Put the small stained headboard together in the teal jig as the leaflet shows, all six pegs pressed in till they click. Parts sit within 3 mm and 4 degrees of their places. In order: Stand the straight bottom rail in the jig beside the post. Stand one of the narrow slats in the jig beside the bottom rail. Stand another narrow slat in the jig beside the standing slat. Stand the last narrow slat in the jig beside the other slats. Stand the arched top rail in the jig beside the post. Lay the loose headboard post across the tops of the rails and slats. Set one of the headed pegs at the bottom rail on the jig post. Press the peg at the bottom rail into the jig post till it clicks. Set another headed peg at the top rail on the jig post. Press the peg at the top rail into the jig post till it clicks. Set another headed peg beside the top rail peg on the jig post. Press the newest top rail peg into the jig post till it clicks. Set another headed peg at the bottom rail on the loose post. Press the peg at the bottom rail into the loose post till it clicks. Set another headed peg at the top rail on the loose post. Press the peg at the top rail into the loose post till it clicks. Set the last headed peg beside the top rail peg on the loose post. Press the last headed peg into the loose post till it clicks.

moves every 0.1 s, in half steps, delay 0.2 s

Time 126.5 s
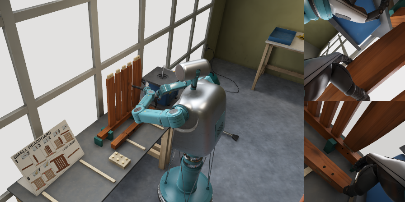C536 R522843706500600500416500554059t515509625i521584626m504584625e611786717 L488791708415500553447500415096t515511623i522391623m505392625e498781593

hold
hold
hold
L500498500500500498500
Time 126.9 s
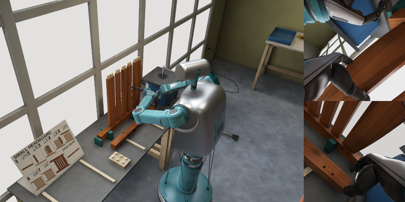C536 R522843706500600500416500554059t515509625i521584626m504584625e611786717 L488793708415500553447500415096t515511623i522391623m505392625e498782593

hold
L500500500t498484503i499516504m500509501
Lt501500500i500501500m500500501
Lt500501500i500499499m500499499
Lt500501500i500498499m500498499
Li500498499m500498498
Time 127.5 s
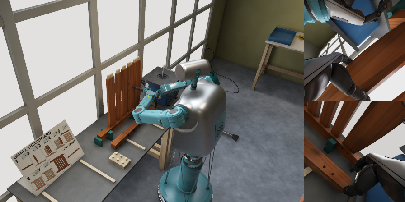C536 R522843706500600500416500554059t515509625i521584626m504584625e611786717 L488793708415501553447500415096t516513622i522390622m505391625e498782593

Lt500501499i500498498m500497498
Lt500507496i499493495m500493495
Lt499508496i499494496m499495497
Lt499504497i499498499m499499499
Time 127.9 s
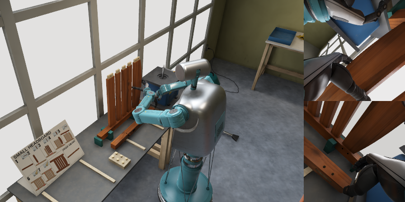C536 R522843706500600500416500554059t515509625i521584626m504584625e611786717 L488793708415501553447500415096t516515622i522387620m505388623e498782593

Lt499500500i500503502m499502501
L502496500i500505503
L505488497
L507476494t500499500
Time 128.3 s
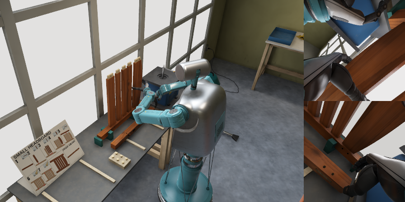C536 R522843706500600500416500554059t515509625i521584626m504584625e611786717 L488793708415501553447500415096t515521619i521384618m504386621e498782593

L511464494e485476499
L516460490e485472499
L523462485
L527470482
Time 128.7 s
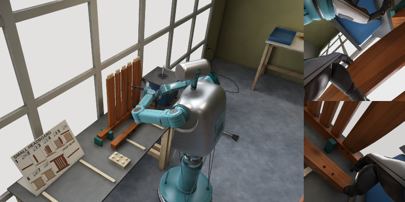C536 R522843706500600500416500554059t515509625i521584626m504584625e611786717 L490787707416501553447500416096t515519619i521387620m504386621e496778592

L527480482
L522488487
hold
hold
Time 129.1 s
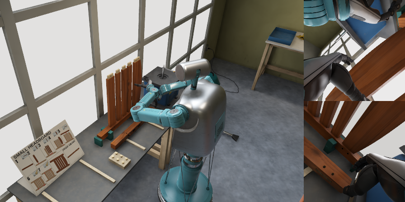C536 R522843706500600500416500554059t515509625i521584626m504584625e611786717 L496782703416501554446500416096t515519619i521387620m504386621e494776591

hold
hold
L501508485501496494500t500498502i500502502m500502502
L501516467501490487500t500492504i500507504m500508504
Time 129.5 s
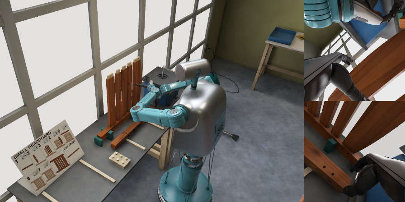C536 R522843706500600500416500554059t515509625i521584626m504584625e611786717 L496781703415501553447500415096t515519619i521387620m504386621e494776591

L497524447504484481500t500487505i500512505m500512504
L494530436507482474500t500487503i500514503m500513502
L491536430508480470500t500490502i500510502m500511501e497540460
L485536432508478470500t500497500i500509500m500512500
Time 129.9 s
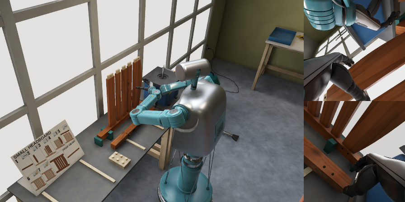C536 R522843706500600500416500554059t515509625i521584626m504584625e611786717 L496786693412512545455509411095t515508624i521399625m504398625e494783586

L481536432506476470500i500511500m500512500
L479536433506476470500t500501500i500511500m500511500
L478536435506476470500t500497500i500506500m500505500
L476538438508476470500t500491500i500503500m500503500
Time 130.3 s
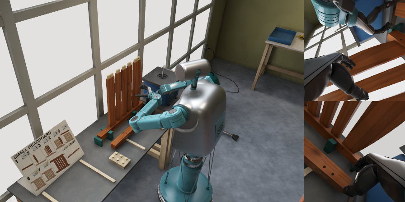C536 R522843706500600500416500554059t515509625i521584626m504584625e611786717 L492795678410530532474522406077t515505624i521412625m504413625e494791577

L474538438507476468500t500487500e503526456
L472536437505476468500t500496501i500504500m500503500e501520457
L472536438506478470500t501486500i500511499m500506499e502520454
L472538438506478470500t500496500i500500501m500499500e504520452
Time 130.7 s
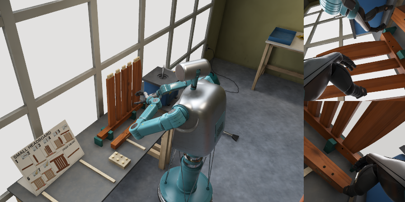C536 R522843706500600500416500554059t515509625i521584626m504584625e611786717 L487803664415549519496530405064t515494624i521416625m504416625e495797567

L470536439506476470500t501488499i500504500m500502500
L468536439506476470500t500503499i500494500m500497500
L468536439508476470500t500503500
L468536439507478468500m500498500
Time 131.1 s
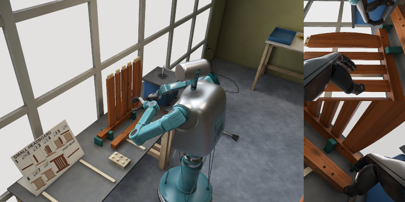C536 R522843706500600500416500554059t515509625i521584626m504584625e611786717 L482812650425566508519533407051t516485624i521420625m504418625e496801557

L466538440505478468500
L466538440506476470500t500501500e501498449
L466538440506476470500
L466536438506478470500
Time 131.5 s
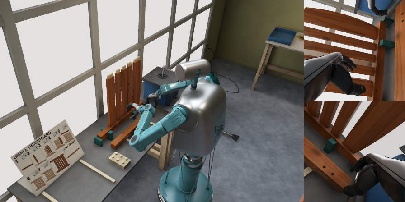C536 R522843706500600500416500554059t515509625i521584626m504584625e611786717 L475820637442581501541531414060t515490624i521416625m504416625e497802546

L464538438507478468500
L465538440507476468500
L465538440506476470500
L463538441506478470500
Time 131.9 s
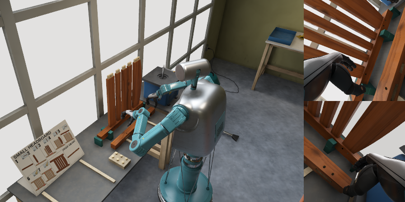C536 R522843706500600500416500554059t515509625i521584626m504584625e611786717 L469829624462592497561523424060t515491624i521416625m504416625e498801535

L463540441506478470500
L463540441506478470500e498480455
L463536445506478470500
L465532450507480474500
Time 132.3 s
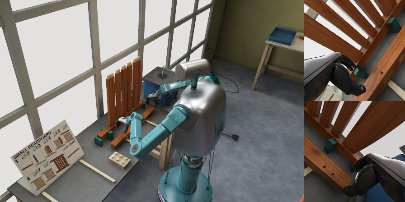C536 R522843706500600500416500554059t515509625i521584626m504584625e611786717 L462837612484599497576511436060t515491624i521416625m504416625e499798525

L473526461506486480500
L482518473503490487500
hold
L497502497500498498500
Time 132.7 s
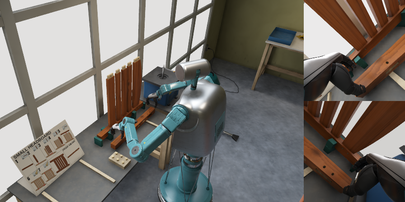C536 R522843706500600500416500554059t515509625i521584626m504584625e611786717 L457843603499600500584501445060t515491624i521416625m504416625e499796520

hold
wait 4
L500502502
hold
hold
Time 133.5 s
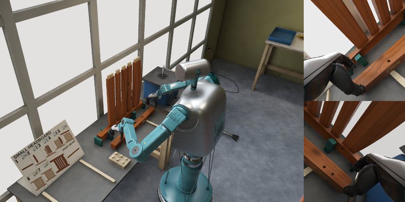C536 R522843706500600500416500554059t515509625i521584626m504584625e611786717 L457843603500600500584500446060t515491624i521416625m504416625e499796520

hold
R502520498 L500520500
R503542497502502500500 L500542500
R503554497 L500554500500500498500
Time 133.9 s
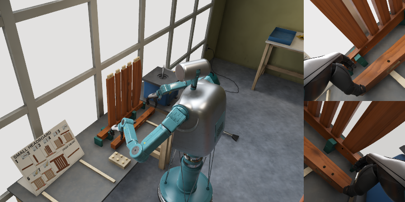C536 R522844706500600500416500554059t515509625i521584626m504584625e611786717 L456845603500600500584500446060t515491624i521416625m504416625e500796520

R502554500 L500554498
R502548500 L500550500
R502538500 L500540500
R500522500 L500522500
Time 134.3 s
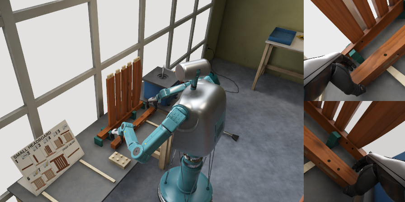C536 R522855705500600501416500554059t515509625i521584626m504584625e611791714 L456856603501600499584499446060t515491624i521416625m504416625e502800521

R498508500
L500500500
hold
hold
Rt500505500i500496500m500495500 Lt500495500i500505500m500505500
